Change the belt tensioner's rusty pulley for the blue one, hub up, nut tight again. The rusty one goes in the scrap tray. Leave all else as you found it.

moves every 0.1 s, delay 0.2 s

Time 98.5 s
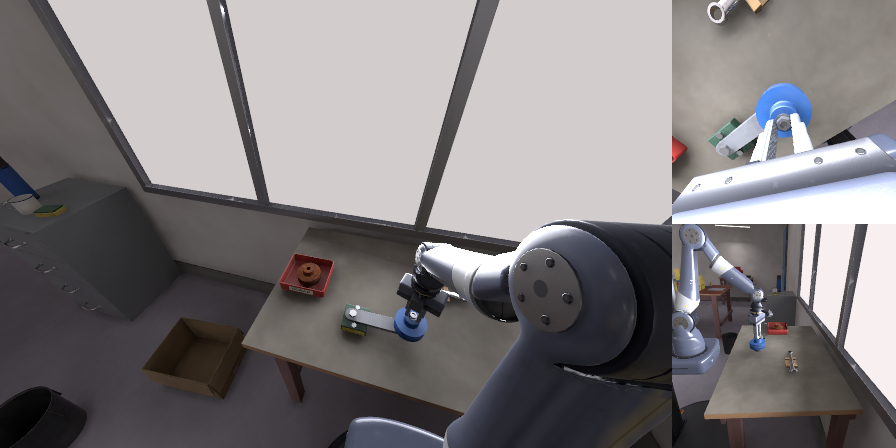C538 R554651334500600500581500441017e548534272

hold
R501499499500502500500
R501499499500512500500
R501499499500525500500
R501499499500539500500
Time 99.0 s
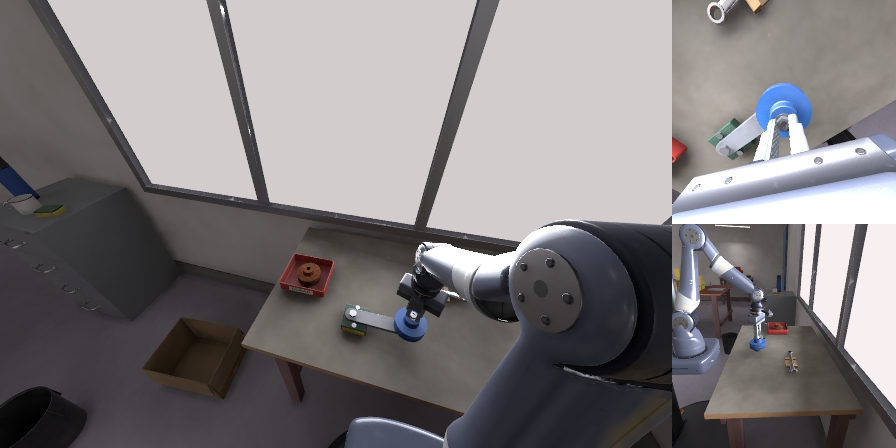C538 R554651334500600500579500438016e548534272

R501499499500549500500
R501499499500552500500
R501499499500554500500
R501499498499555499500
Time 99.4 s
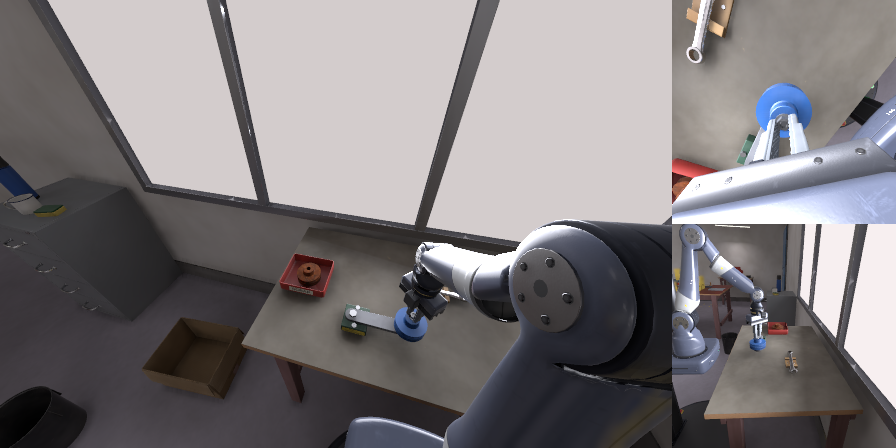C538 R554651334500600500530500404016e548534272

R501499498499555499500
R501499498500554500500
R501499498500555500500
R501499498499555500500
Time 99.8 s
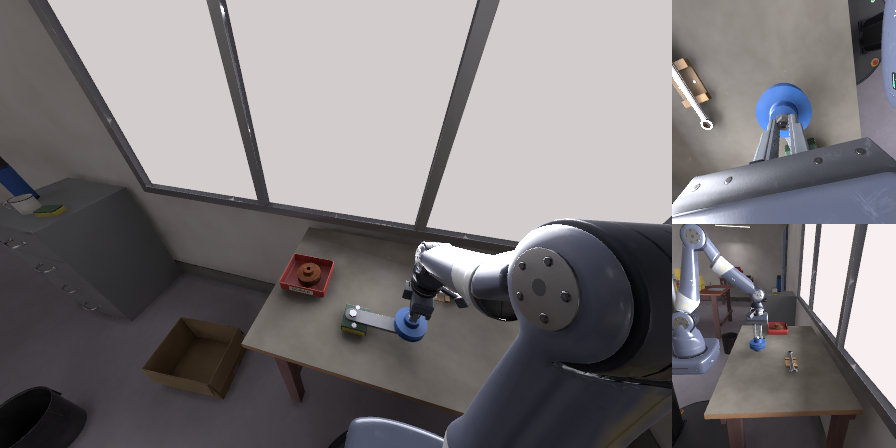C538 R554651334500600500452500412016e548534272

R501499497499554500500
R500499497499554499500
R500499497499555499500
R500499497500554500500
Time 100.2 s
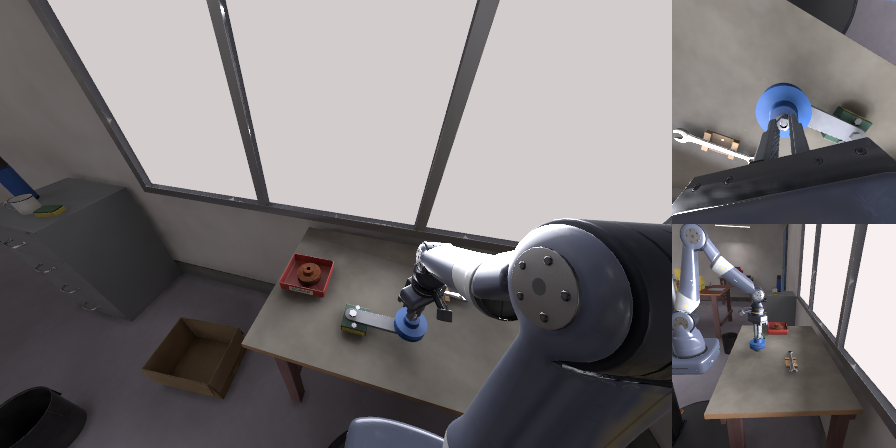C538 R554651334500600500403500475016e548534272

R500499497500554500500
R500499497499554500500
R499499497499554500500
R499499497500554500500
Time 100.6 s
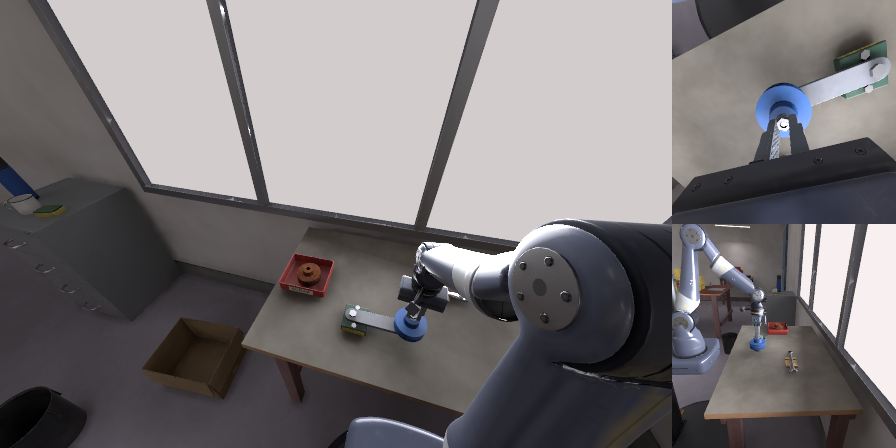C538 R554651334500600500415500552016e548534272

R499499498500554500500
R499499498500554500500
R499499498500554500500
R499499498500554500500
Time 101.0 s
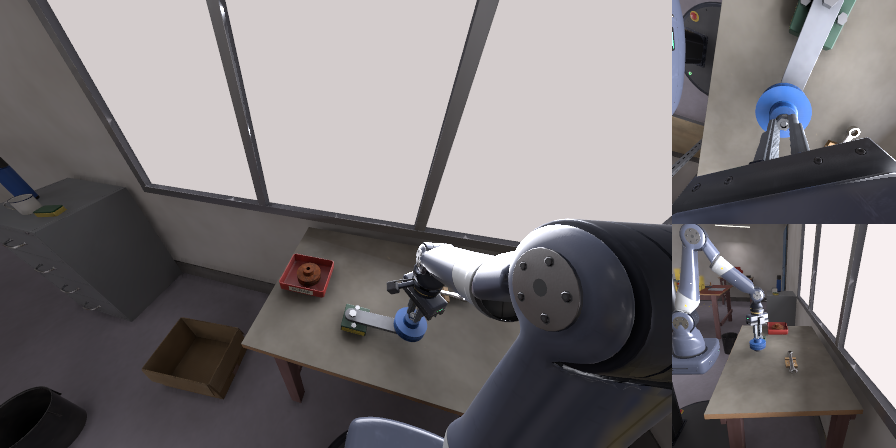C538 R554651334500600500478500598016e548534272

R499499498500555500500
R499499499500554500500
R499499499500552500500
R499499499500541500500
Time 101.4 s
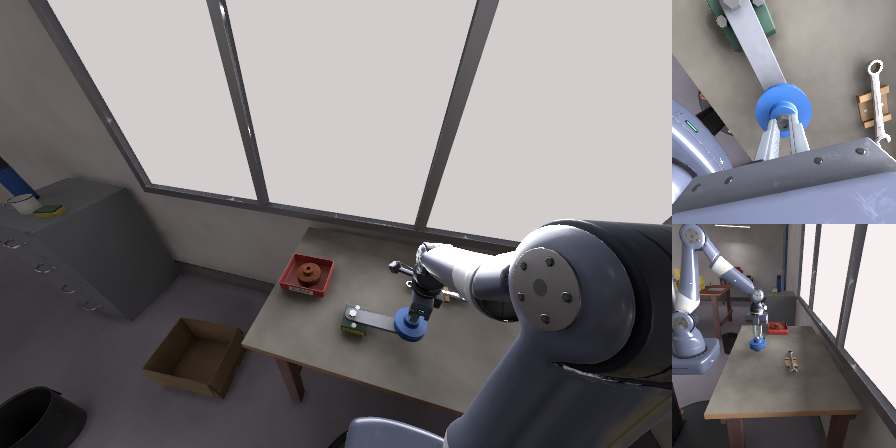C538 R554651334500600500556500583016e548534272

R499499499500530500500
R499499499500516500500
hold
hold
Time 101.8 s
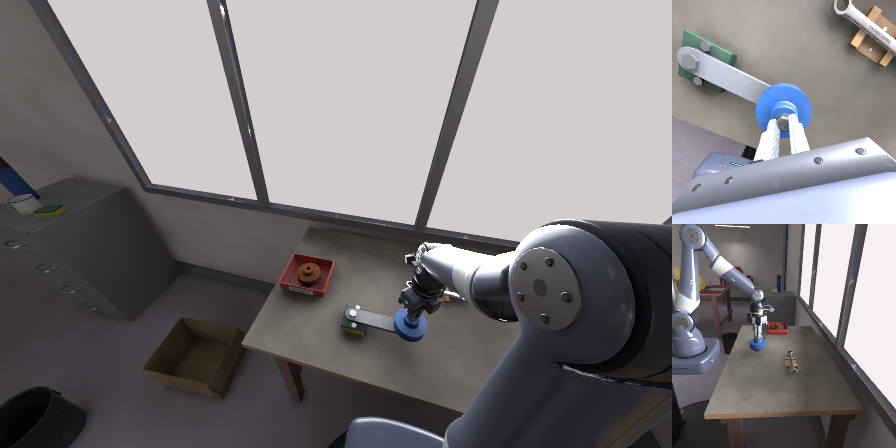C538 R554651334500600500591500542016e548534272

R499499499500500500511
hold
hold
hold
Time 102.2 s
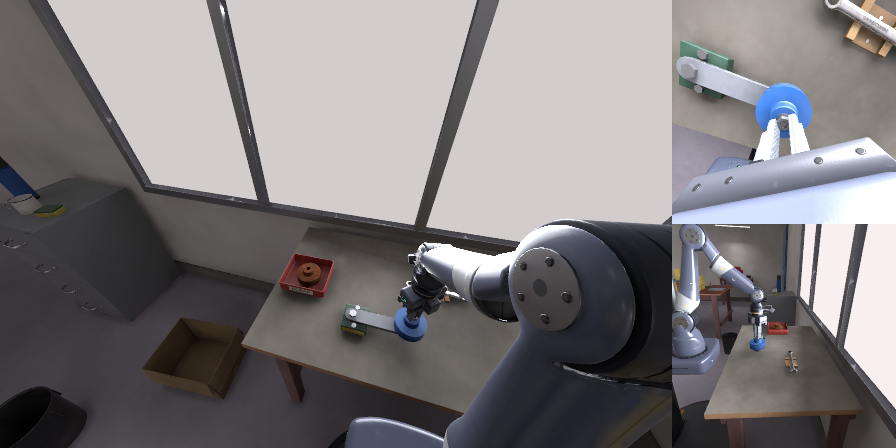C538 R554651334500600500591500540021e548534272

R501500500500498500500
R501500500500488500500
R501500500500475500500
R500500499500462501500
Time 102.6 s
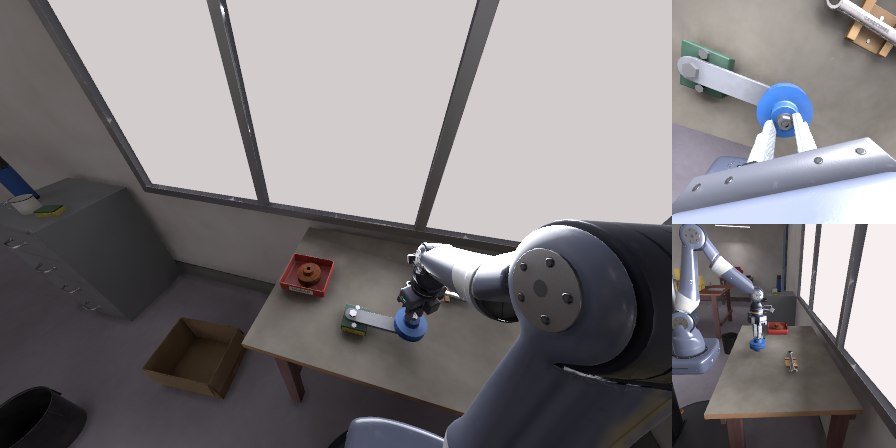C538 R554651334500600500590500544027e548534272

R500499499500452501500
R500499499500447500500
R500500500500446500500
R500500500500446500500
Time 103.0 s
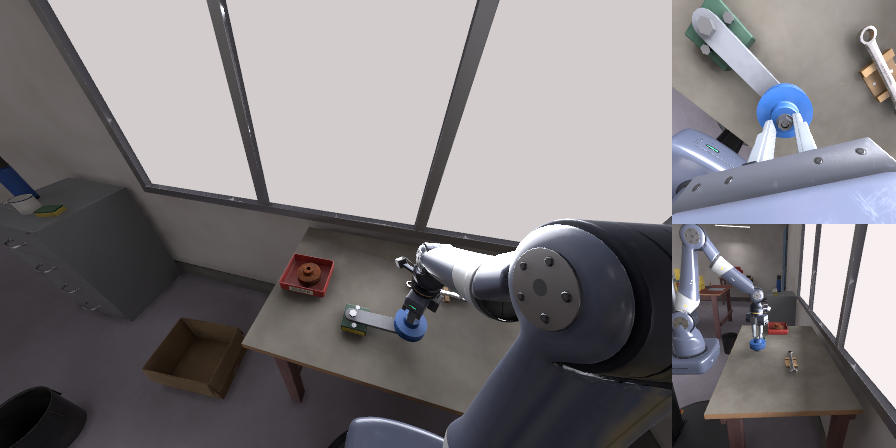C538 R554651334500600500549500587027e548534272

R501500500500446501500
R501499499500446501500
R501499499500446500500
R500500499500446500500
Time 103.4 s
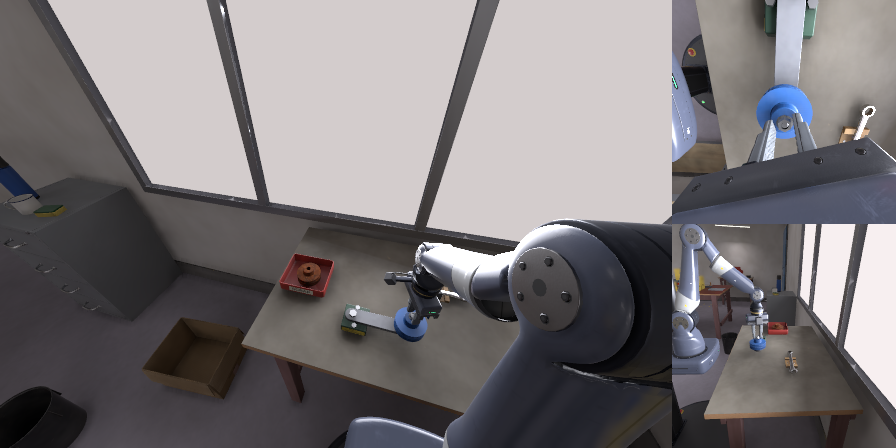C538 R554651334500600500471500596027e548534272

R500500499500446500500
R500500500500446500500
R500499500500447500500
R501499500500447501500
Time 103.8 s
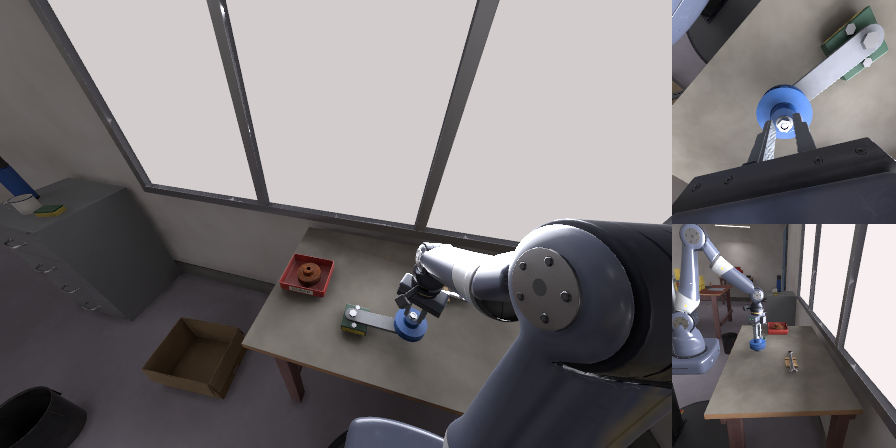C538 R554651334500600500411500545027e548534272

R501500499500446501500
R501500499500446500500
R500500499500446500500
R500499500500446500500
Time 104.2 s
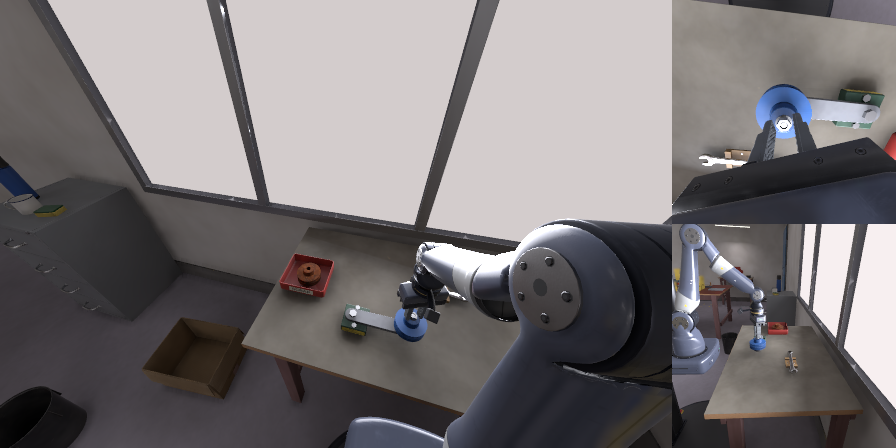C538 R554651334500600500406500467027e548534272

R500499500500447500500
R500500499500446500500
R501500499500446500500
R501500500500446500500
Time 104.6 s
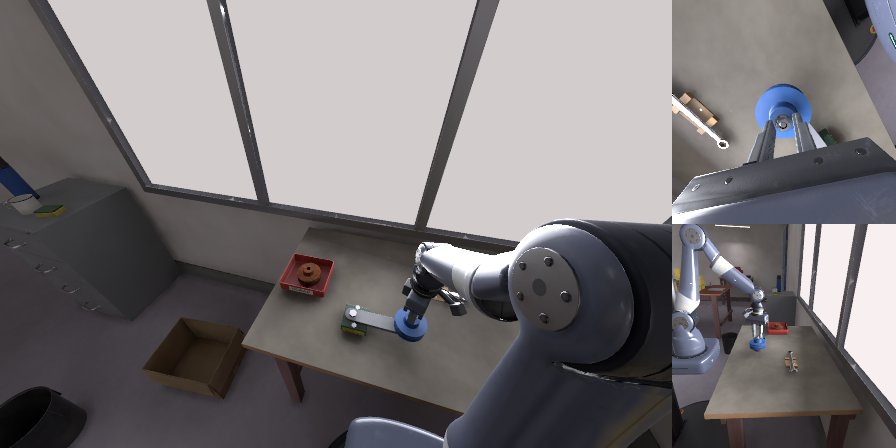C538 R554651334500600500458500409027e548534272

R501499500500446501500
R500499499500446501500
R500500499500449500500
R500500500500459500500
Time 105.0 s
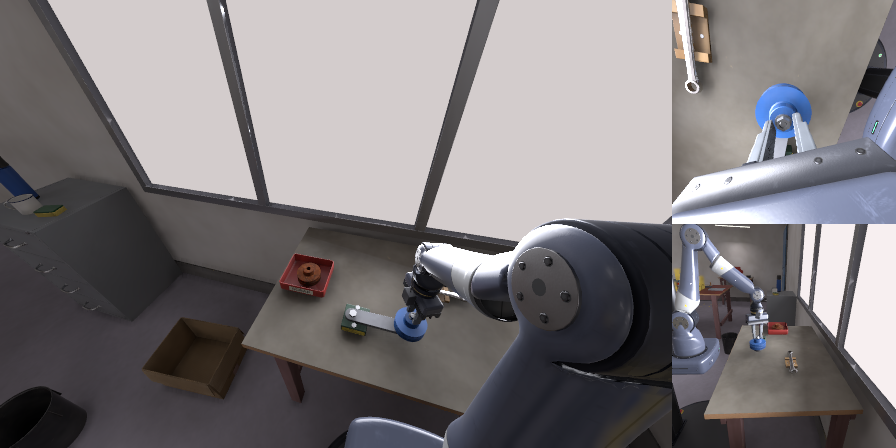C538 R554651334500600500537500407027e548534272

R501500500500471500500
R501499499500484500500
hold
hold
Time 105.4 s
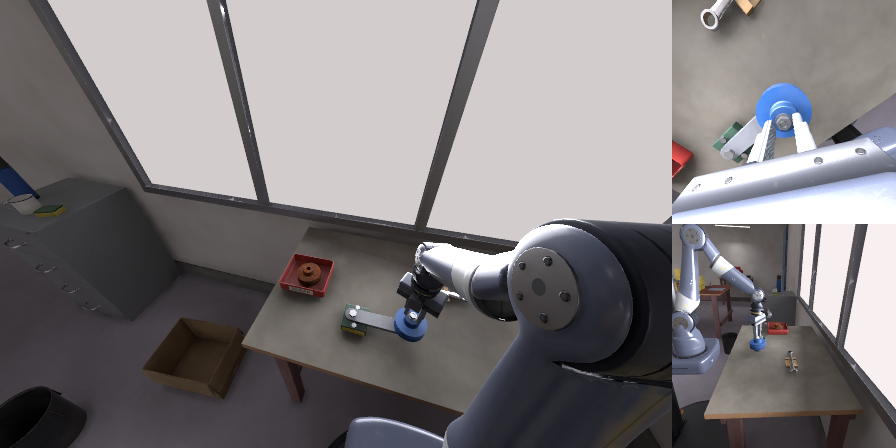C538 R554651334500600500580500440027e548534272

R501500500500501500473
hold
hold
hold
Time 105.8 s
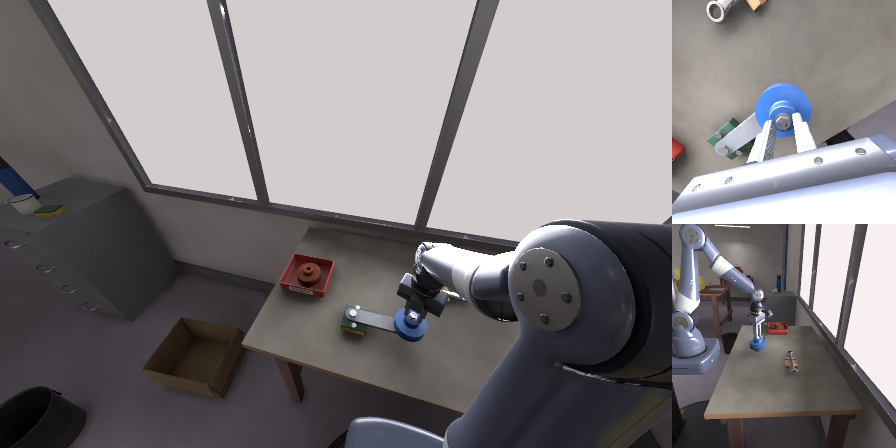C538 R554651334500600500581500441021e548534272

hold
R501500499500507500500
R501500499500518500500
R501500499500532500500
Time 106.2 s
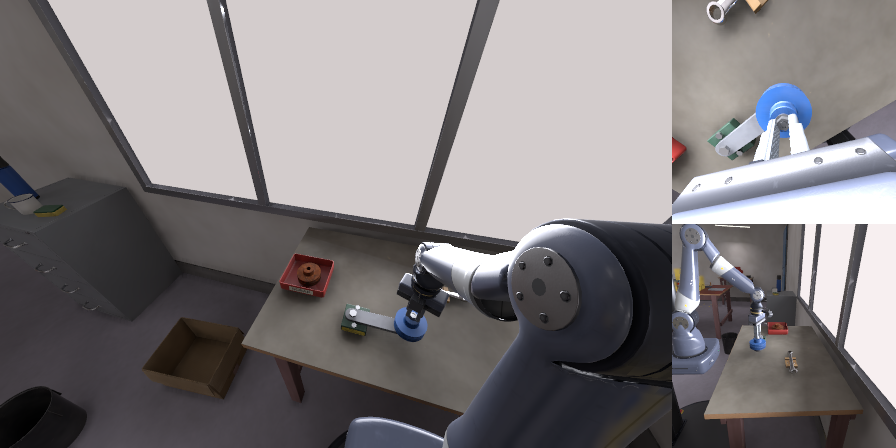C538 R554651334500600500580500440016e548534272

R501500499500544500500
R501500499500552499500
R501500499500554499500
R501500499500555499500
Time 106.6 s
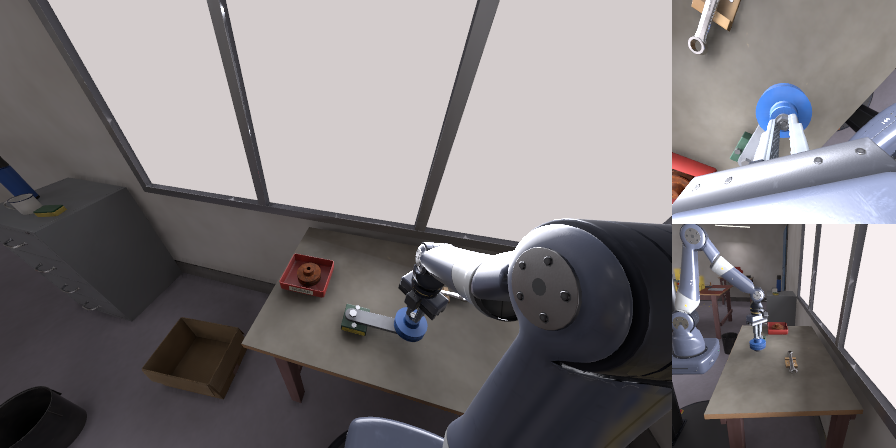C538 R554651334500600500539500408016e548534272

R501500498500554500500
R501500498500554500500
R501500498499554499500
R501500498499554499500
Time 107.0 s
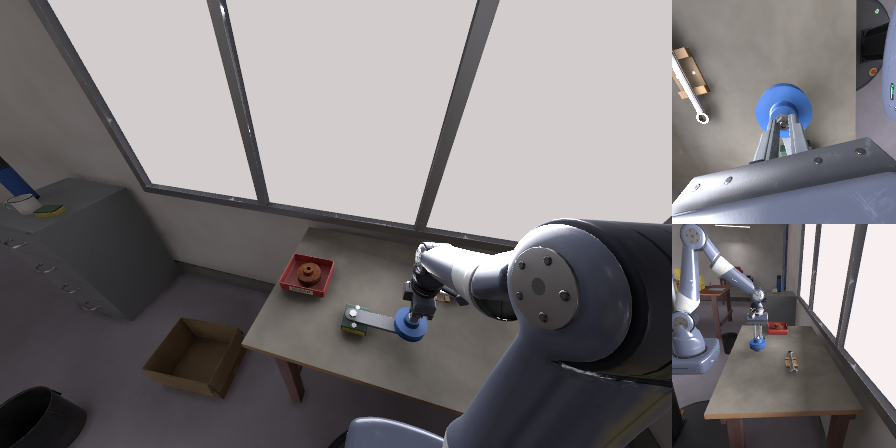C538 R554651334500600500461500408016e548534272

R501500498500554500500
R501500498500555500500
R501500498499555500500
R500500498499555500500
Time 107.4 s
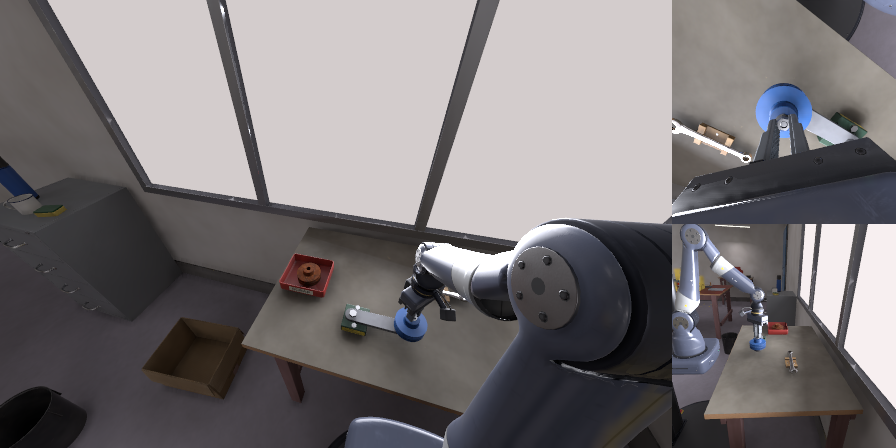C538 R554651334500600500407500464016e548534272

R500500498500554500500
R500500498500554500500
R500500498499555500500
R500500498499554500500
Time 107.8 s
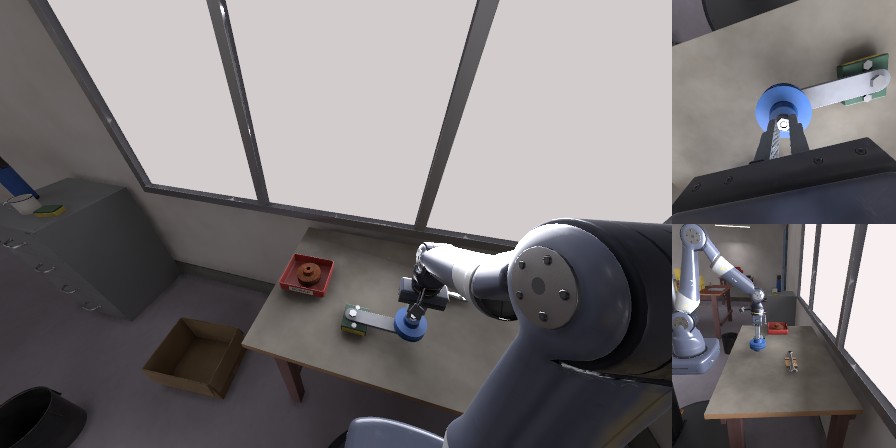C538 R554651334500600501410499543016e548534272

R500500498500554500500
R500500498500554500500
R500500498499554500500
R499500498499554500500
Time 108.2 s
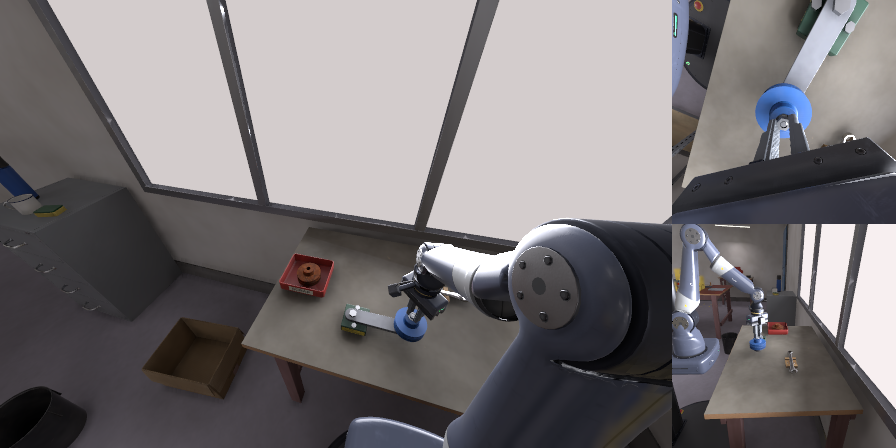C538 R555651334500600501469499595016e548534272

R499500498500554499500
R499500499500554499500
R500500499500554500500
R500500499500547500500
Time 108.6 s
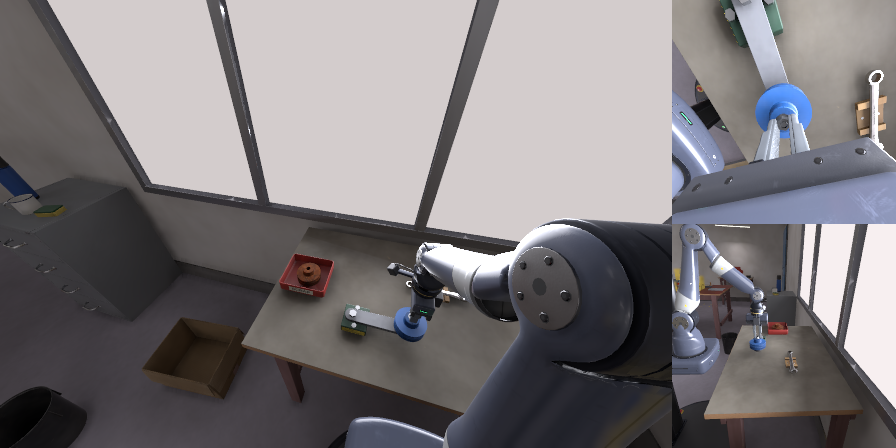C538 R554651334500600501547499588016e548534272

R500500499500535500500
R500500499500522500500
hold
R500500499500502500500
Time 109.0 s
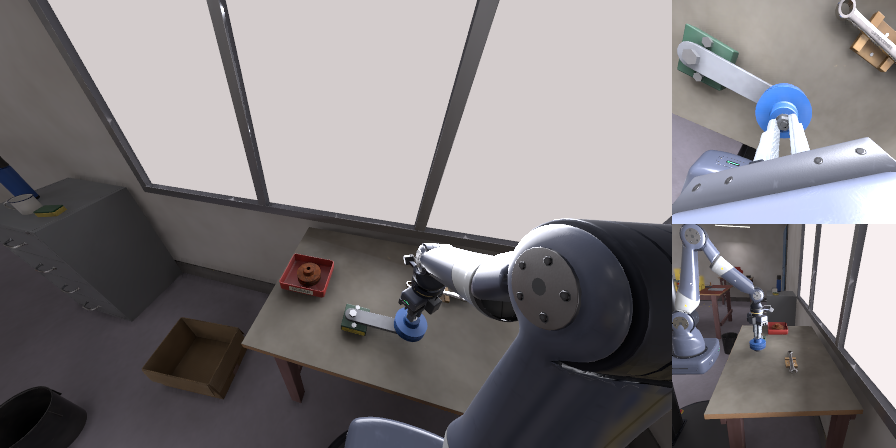C538 R554651334500600500590500544016e548534272

hold
R500500499500500500511
hold
hold
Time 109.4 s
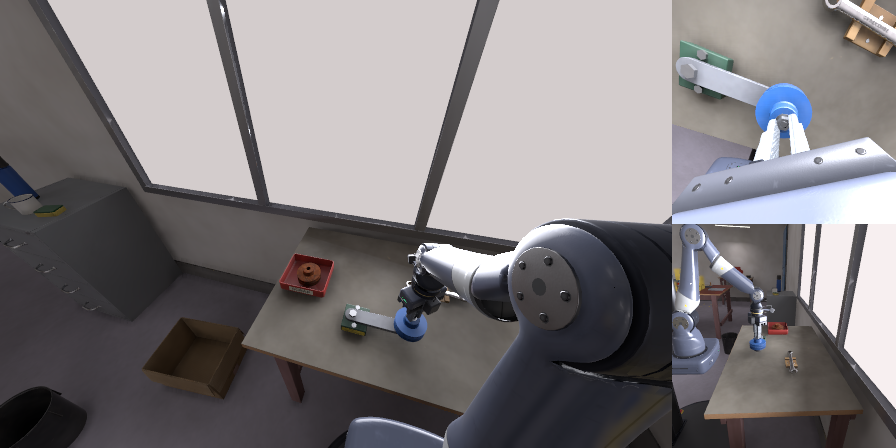C538 R554651334500600500592500540018e548534272

hold
hold
R500499500500493500500
R500499500500482500500
R501499500500468501500
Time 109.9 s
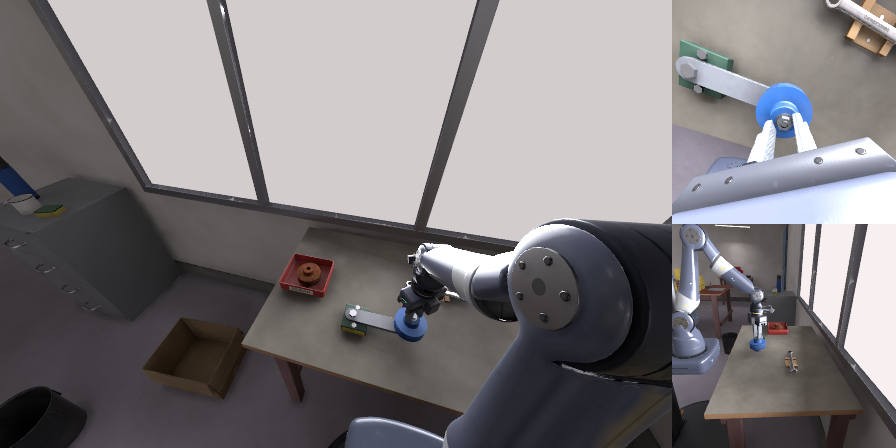C538 R554651334500600500591500541027e548534272

R501500499500456501500
R500500499500449500500
R500500499500446500500
R500499500500446500500
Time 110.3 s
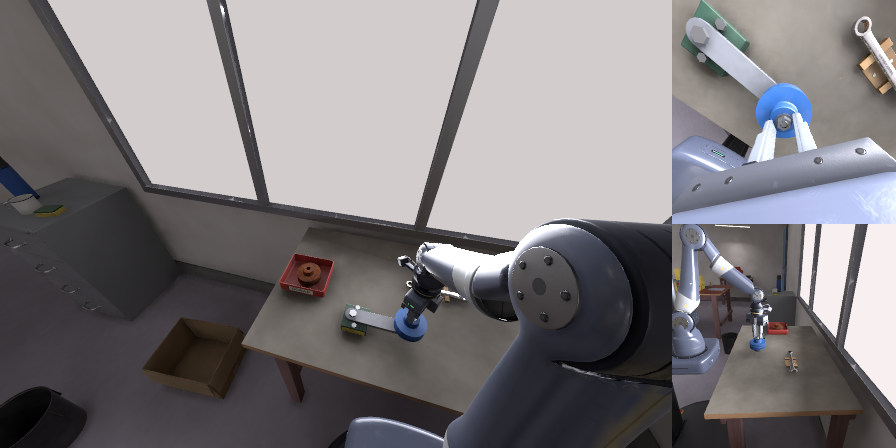C538 R554651334500600500557500582027e548534272

R501499500500446501500
R501500499500447501500
R501500499500447500500
R500500499500446500500
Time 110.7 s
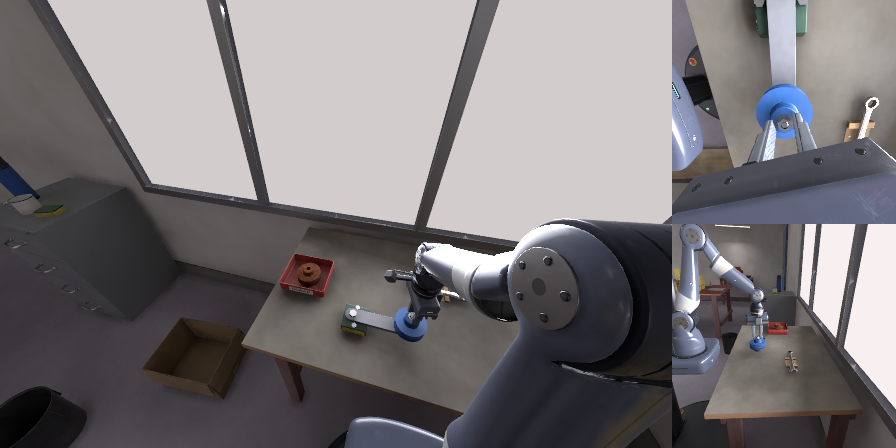C538 R554651334500600500481500598027e548534272

R500499500500445500500
R500500500500447501500
R500500500500446501500
R501500499500446500500
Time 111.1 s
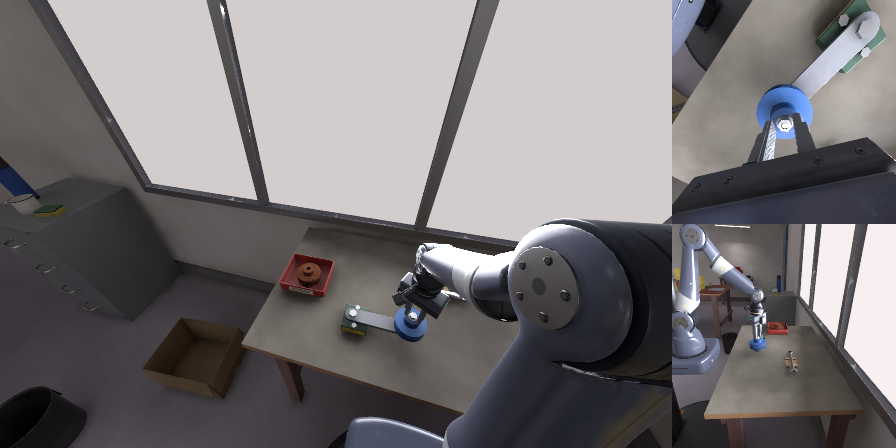C538 R554651334500600500416500554027e548534272

R501499499500447500500
R500499499500447500500
R500500500500446500500
R500500500500447500500
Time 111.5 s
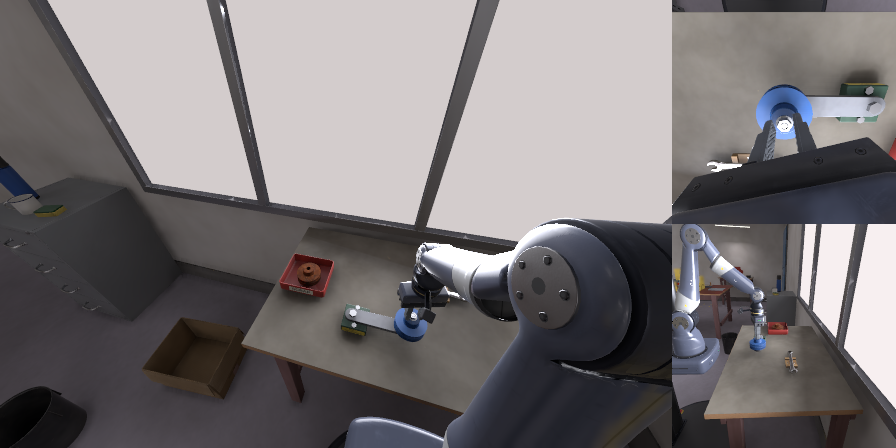C538 R554651334500600500403500477027e548534272

R501500500500446500500
R501499499500446501500
R500499499500446501500
R500499500500446500500
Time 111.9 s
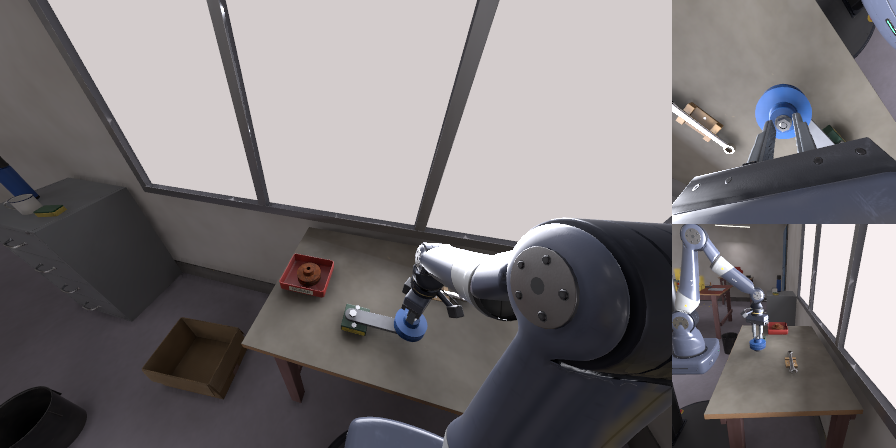C538 R554651334500600500450500414027e548534272

R500500500500446500500
R501500499500446500500
R501500499500447500500
R500500499500454500500
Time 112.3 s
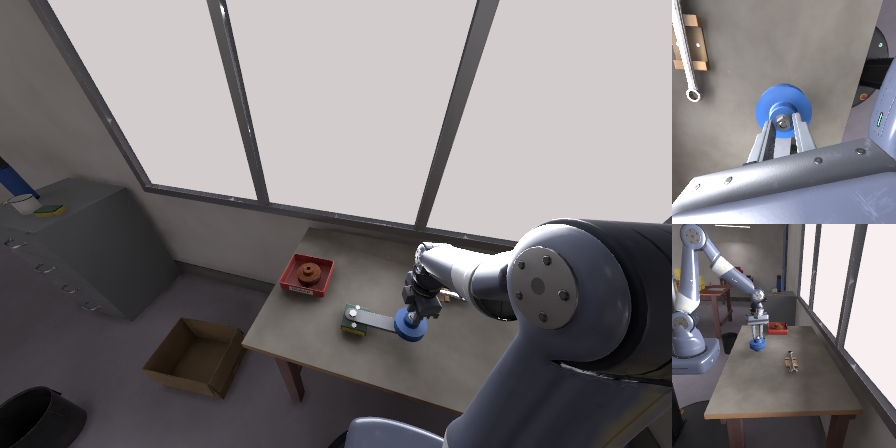C538 R554651334500600500528500404027e548534272

R500500500500464501500
R501499500500478501500
R501499500500491500500
hold
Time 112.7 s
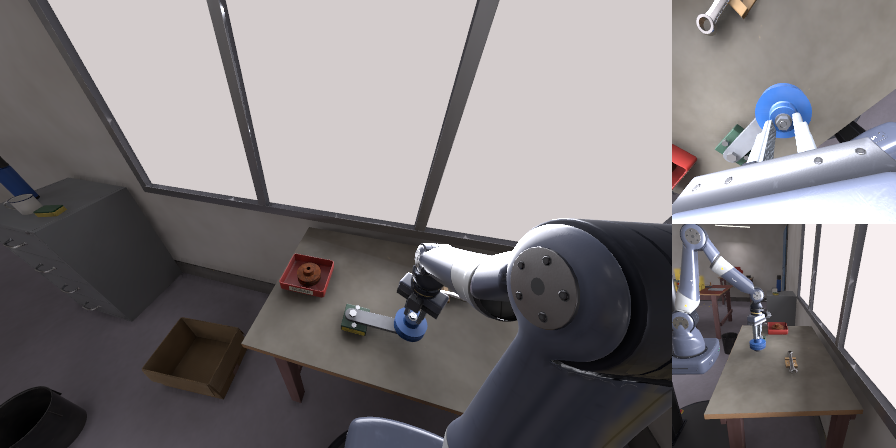C538 R554651334500600500578500438027e548534272

hold
R501500499500500500473
hold
hold
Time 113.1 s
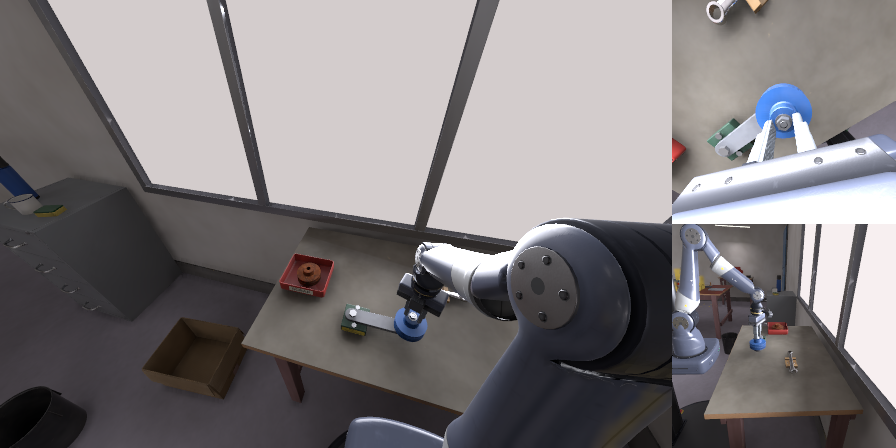C538 R554651334500600500581500441027e548534272

hold
R501500499500503500500
R501500499500513500500
R501500499500524500500
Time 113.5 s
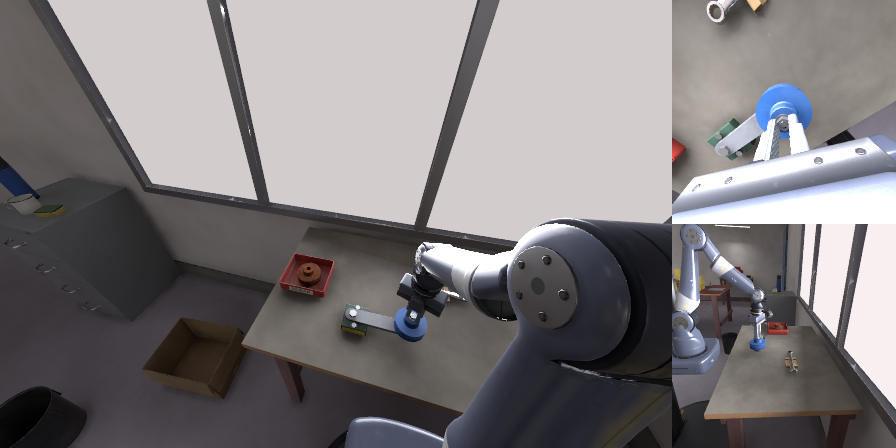C538 R554651334500600500581500441016e548534272

R501500499500538500500
R501500499500549499500
R501500499500554499500
R501500499500554500500
